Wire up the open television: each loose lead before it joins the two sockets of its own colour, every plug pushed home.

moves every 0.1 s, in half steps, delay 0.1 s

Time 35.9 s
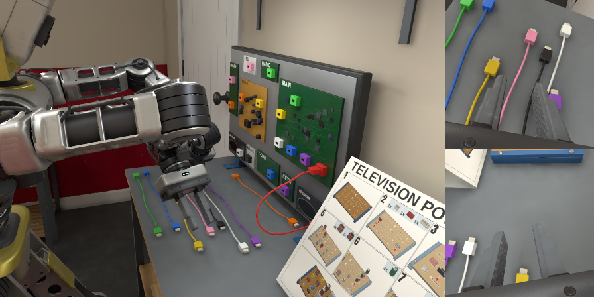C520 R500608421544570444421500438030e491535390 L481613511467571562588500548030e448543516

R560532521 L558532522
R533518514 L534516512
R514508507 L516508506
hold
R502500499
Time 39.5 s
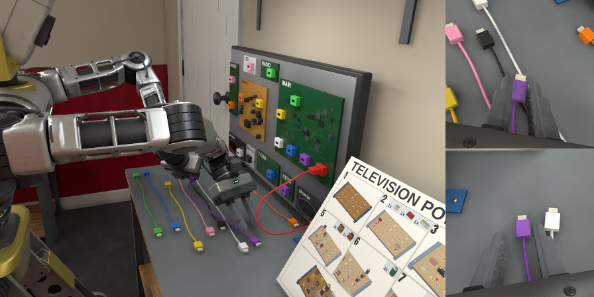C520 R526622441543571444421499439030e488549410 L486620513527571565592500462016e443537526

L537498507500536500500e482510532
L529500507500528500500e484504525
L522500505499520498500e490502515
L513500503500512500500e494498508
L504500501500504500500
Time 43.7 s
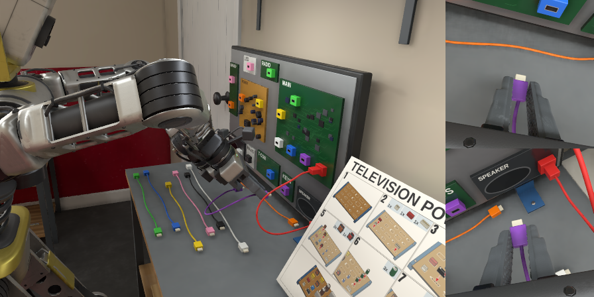C520 R533596443570571509512500401017e487526374 L522615485566571525535500406016e446544522

R543404491499472498500 L569486426
R543418491500480500500 L560488436
R533444491500490500500 L542492456
R521466494 L524494475
R510484497 L510496491
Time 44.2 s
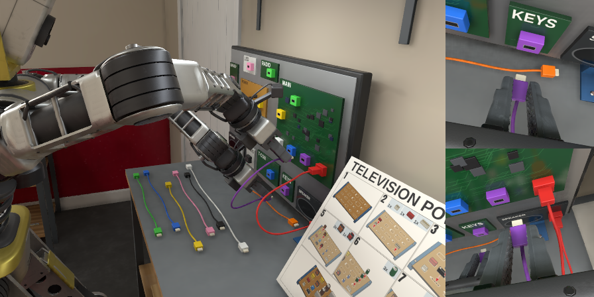C520 R544573441566571525535501406017e482520361 L539612467566571524535500406016e453549500

R504494499500498500500
R500500500 L501500502
hold
hold
hold
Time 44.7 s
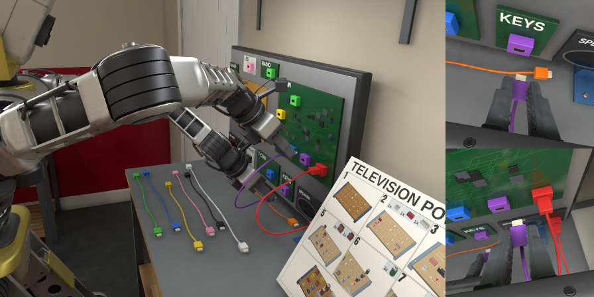C520 R545571440566571526535501406017e482520361 L540611465566571524535500406016e453549498

L508494508501500502500
L517486516499500504500
L519484518497500505500
L516488514499500504500
L513494509
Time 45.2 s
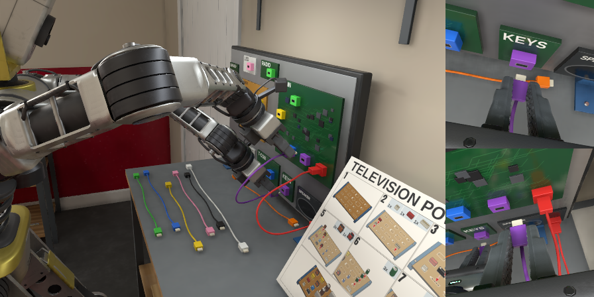C520 R545571440566571525535501406017e482520361 L543609469564573524535500406016e453549498

L512498505
L512500505
L510500506
L510500508
L513502511
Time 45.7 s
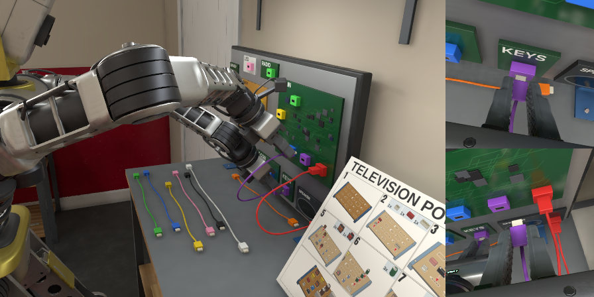C520 R545571440566571525535501406017e482520361 L546608470564574523534500406016e453550496

L516502512
L518502514
L523502517
L519502516
L516502514
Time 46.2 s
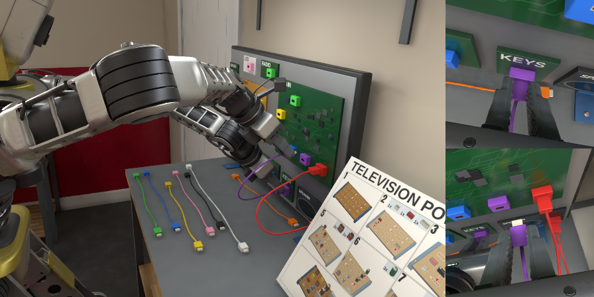C520 R544571440566571525535501406017e482520361 L547608470563575523534500406016e453551494

L516502512
L510502508
L505502505
hold
L505500503
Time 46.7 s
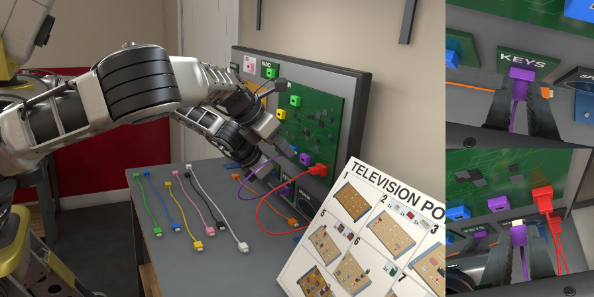C520 R545571440566571525535501406017e482520361 L547608470563574523535500406016e453551495

hold
hold
L500502500500500500500
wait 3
L500502500500500500513
hold
hold
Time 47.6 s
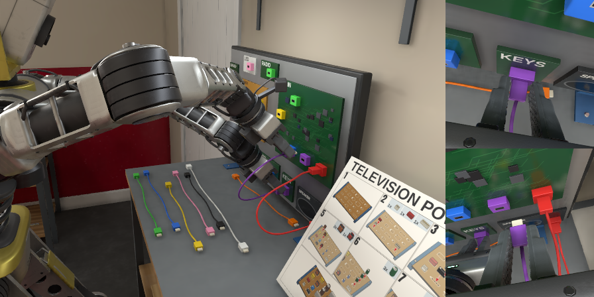C520 R545571440566571525535501406017e482520361 L547609470563574524535500406029e453551495

hold
L500496500
L496490499
R500502500 L487482497
R501506504 L475474498
R502518514 L462472504
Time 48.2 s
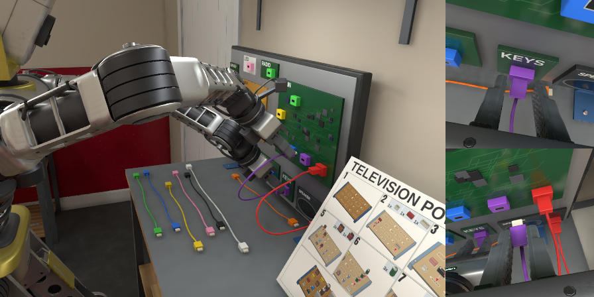C520 R545571440566571525535501406017e482520361 L546607470563574523534500406029e453549496

R502534531 L450480513
R500544539 L450488522
R500544537 L461496523
R501534529 L477500516
R502518516 L489502507
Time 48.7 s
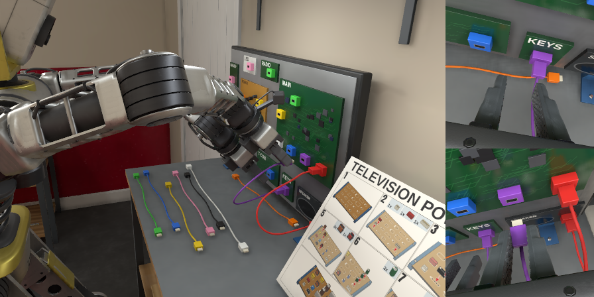C520 R545580448566571525535500406017e485523368 L534602473564574523534500406029e450541509

L497500503
R500500500
hold
hold
R510494499498496501500
R520486499494494502500
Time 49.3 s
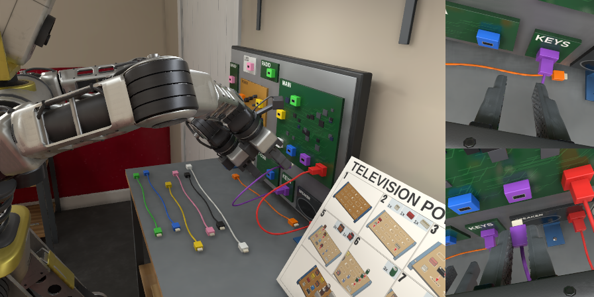C520 R545583450566571526535501407017e486524370 L533602474563574524535500406029e450540510

R523486500494494502500
R521488501496494501500
R517494502
R513498503
R509500504
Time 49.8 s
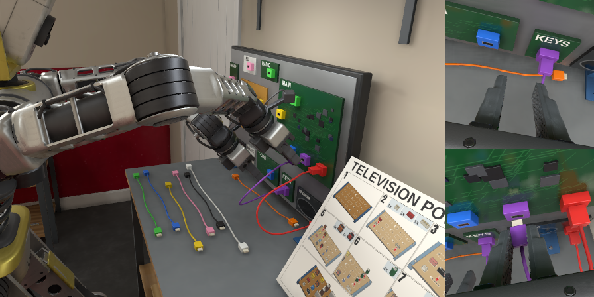C520 R551580450564572526540498408017e486524372 L533602474563574524535500406029e450540510

R509500504
R514500505
R516500506
R520500507
R525500508
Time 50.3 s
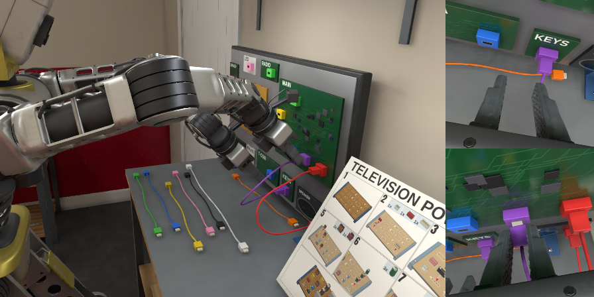C520 R552580450563573526540497408017e487524373 L533602474563574524535500406029e450540510

hold
hold
R509500504
R505502503
hold
